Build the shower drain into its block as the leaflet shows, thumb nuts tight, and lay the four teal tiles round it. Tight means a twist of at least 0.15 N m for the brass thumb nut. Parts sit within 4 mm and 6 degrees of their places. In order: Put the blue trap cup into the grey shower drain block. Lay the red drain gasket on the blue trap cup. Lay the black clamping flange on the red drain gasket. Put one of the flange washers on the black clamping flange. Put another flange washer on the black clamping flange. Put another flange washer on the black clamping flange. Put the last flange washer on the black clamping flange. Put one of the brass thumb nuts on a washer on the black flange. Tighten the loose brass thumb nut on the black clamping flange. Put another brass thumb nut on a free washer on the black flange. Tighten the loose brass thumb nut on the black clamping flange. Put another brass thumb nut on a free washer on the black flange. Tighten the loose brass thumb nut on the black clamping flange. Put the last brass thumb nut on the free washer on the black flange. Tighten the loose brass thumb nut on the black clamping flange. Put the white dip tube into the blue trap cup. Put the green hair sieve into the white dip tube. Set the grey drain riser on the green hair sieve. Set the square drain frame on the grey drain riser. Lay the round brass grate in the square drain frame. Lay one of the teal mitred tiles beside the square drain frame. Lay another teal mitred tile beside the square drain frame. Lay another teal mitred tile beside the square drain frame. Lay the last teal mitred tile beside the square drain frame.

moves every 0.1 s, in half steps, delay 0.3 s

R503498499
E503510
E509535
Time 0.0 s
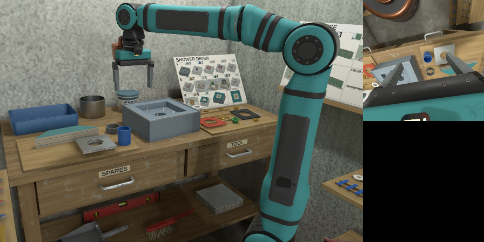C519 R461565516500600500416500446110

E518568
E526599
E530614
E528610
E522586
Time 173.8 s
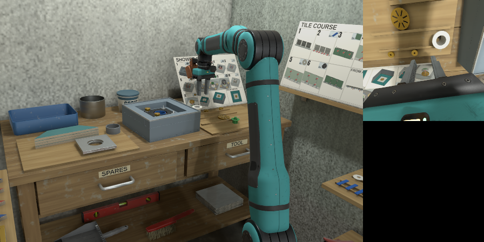C519 R531599636500600500427500431037

R586564558502418499500
R560572540502442499500
R536566523500464500500
R517544509
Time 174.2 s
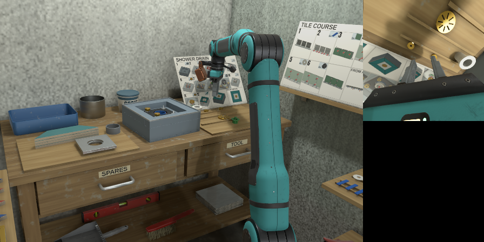C519 R548604648500600500474500403037

R506524502
hold
hold
hold
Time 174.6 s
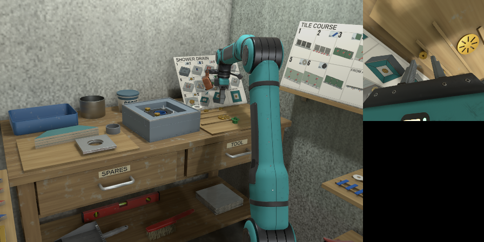C519 R556614653499600500500500400037

hold
hold
hold
R496496496
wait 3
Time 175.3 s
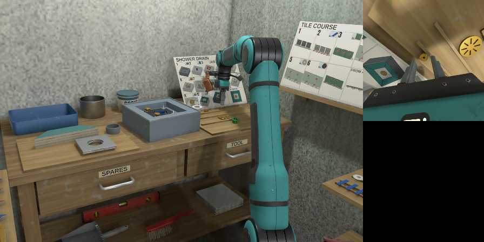C519 R556616653500600500501500400037

hold
R500498498502494500496
R500502498502488500500
R500508498500482500500
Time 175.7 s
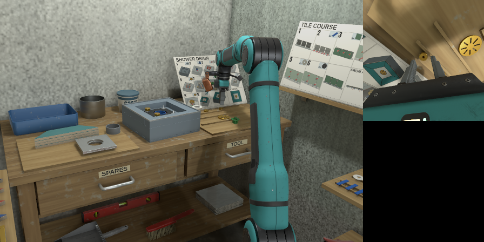C519 R556616653500600500501500400037

R498512498500480500500
R498518498500482500500
R498522498500486500500
R500524498
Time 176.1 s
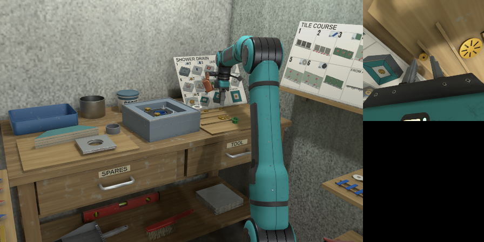C519 R556617653500600500508500400033

R500522498
R500516498500498498500
hold
hold
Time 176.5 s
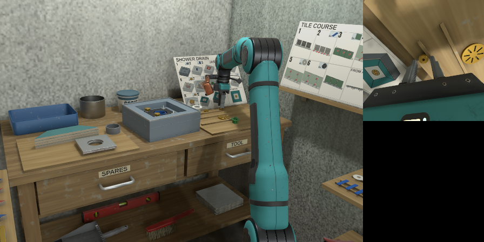C519 R556621653500600500514500401033

R498498498500500500480
hold
hold
hold
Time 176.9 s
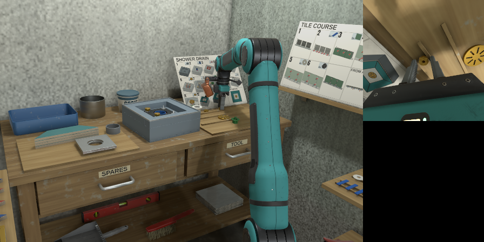C519 R556622653500600500515500401033

hold
R501488496
R501478496
R500468498
R500466498
R498472498
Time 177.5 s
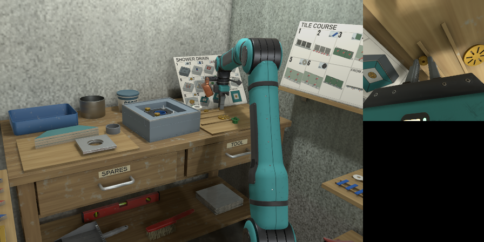C519 R556622653500600500515500401022

hold
hold
hold
R500496498
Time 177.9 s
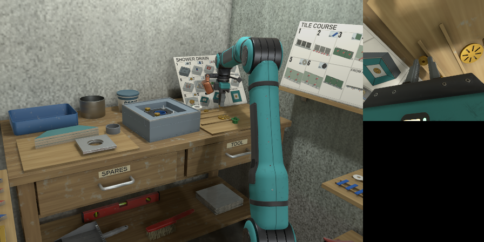C519 R556618653500600500515500401022

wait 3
R499474496502498500500
R493450491502494500500
R481420477502484500500
R464404458500472500500
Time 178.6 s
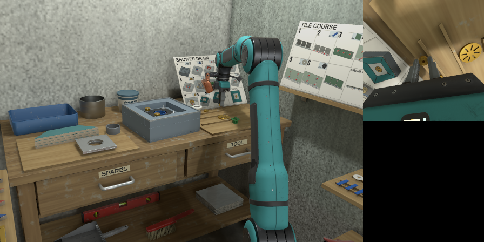C519 R556617653500600500515500401022

R442408435500456500500
R425420412500442500500
R411442396500432500500
R403460388500426500500
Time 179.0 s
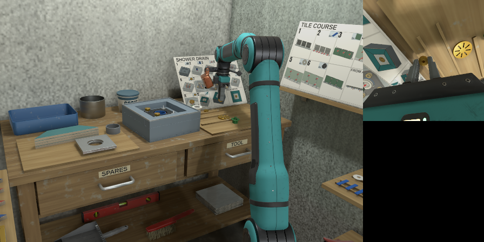C519 R553606650500600500524500403022

R400478386498422499500
R397488384498420499500
R398494382497418500500
R396496382499418501500
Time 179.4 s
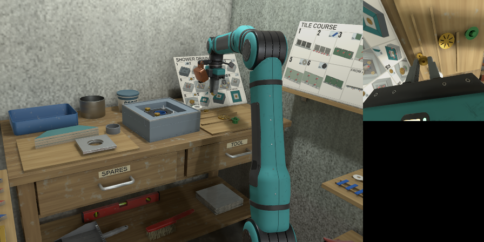C519 R539597635500600501556501417022

R397498381498420501500
R397498381500420500500
R397498380500420500500
R398498383498420501500
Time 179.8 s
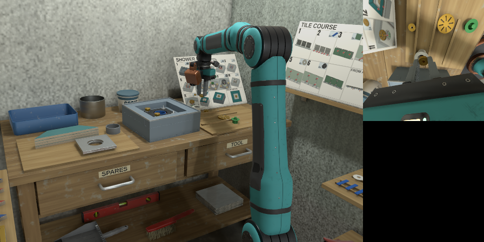C519 R523597617500600500586500449022

R403500388498422501500
R408502395498428500500
R425506414498440500500
R443506433500454502500
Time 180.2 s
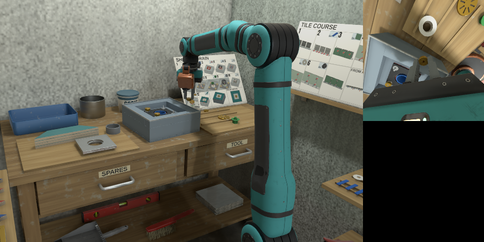C519 R509597601501600501599500484022

R465506457500472502500
hold
hold
R499498498
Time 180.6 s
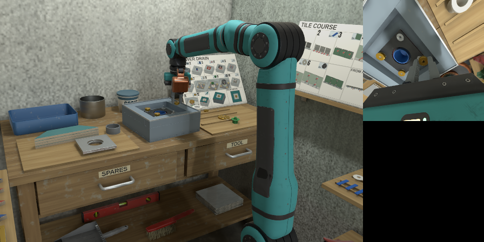C519 R496598586500600500598499521022

hold
hold
hold
hold
R502498499
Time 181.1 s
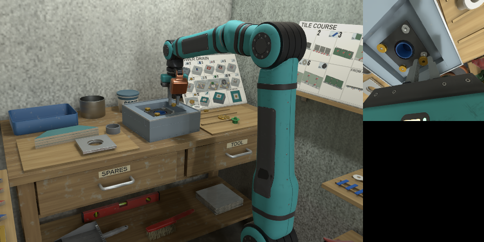C519 R494598584500600500597500525022

R504498501
hold
hold
R500498498
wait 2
R500510498
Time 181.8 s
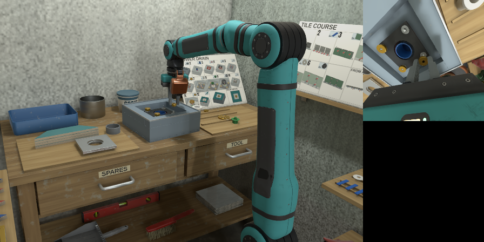C519 R495598585500600500597500525022

R500520498
R500526498
R500522498
R500518498
R500514498
R500516498
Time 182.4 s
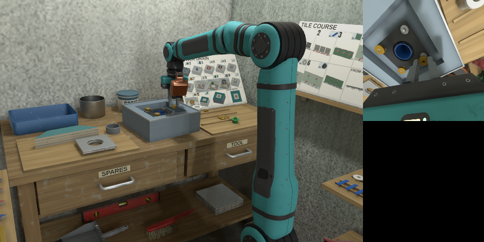C519 R495602584500600500597500525022

R500516498
hold
hold
hold
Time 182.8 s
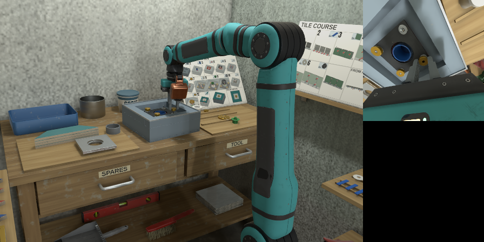C519 R495604584500600500597500525022

R500500498500544500500
R500500498500590500500
R500500500500630500500
R500500500500646500500
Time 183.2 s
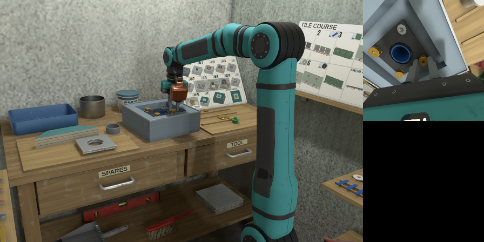C519 R495605584500600500597500525022

R500500500500650500500
R500500500501652502500
R500500500501654502500
R500500500501654502500
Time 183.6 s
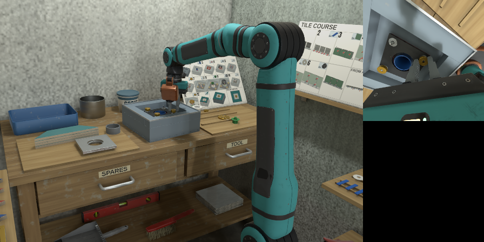C519 R495605584500600500592500462022

R500500500502654501500
R500500500502654501500
R500500500502654501500
R500500500500654500500
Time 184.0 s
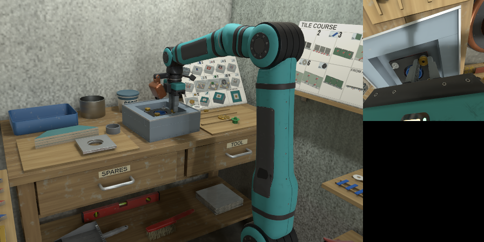C519 R494605584500600500545500411022

R500500500500654502500
R500500500501654502500
R501500502503654501500
R501500501501654499500
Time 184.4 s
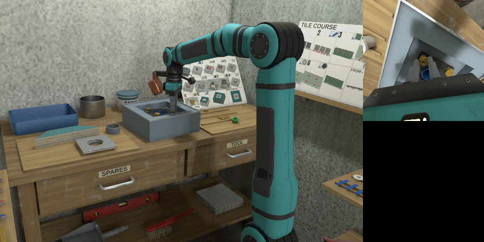C519 R494605585500600500457500410022

R502500501500654500500
R502500501502654501500
R502500500502654500500
R502500500502652500500
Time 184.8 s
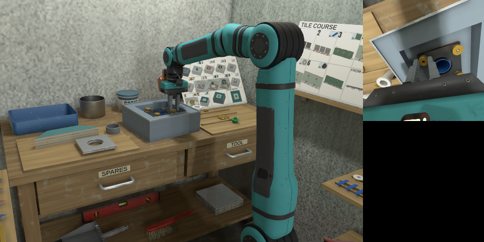C519 R495605585500600500405500470022

R502500500500652500500
R502500499500654500500
R502500499500654500500
R501500499500654500500
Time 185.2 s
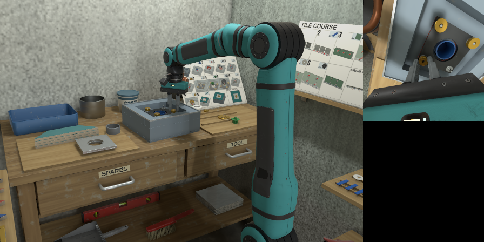C519 R495605585500600500413500549022

R501500498500654500500
R501500498500654500500
R500500498500654500500
R500500498500646500500
